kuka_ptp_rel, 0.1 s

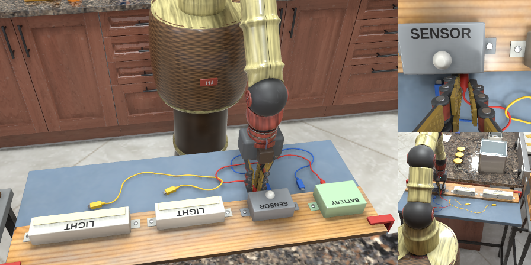R joints -4 37 36 73 1 35 1, 652 45 46, -2 0 -100, 4 -100 -1, 10. Torso joints 372. Base. Camera 1277 -179 777, -75 10 -65, 14 99 0

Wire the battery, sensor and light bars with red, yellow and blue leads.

PTP_REL {A1 0.03, A2 -0.62, A3 0.40, A4 0.73, A5 0.01, A6 -0.52, A7 -0.04}
GRIP(0.0)
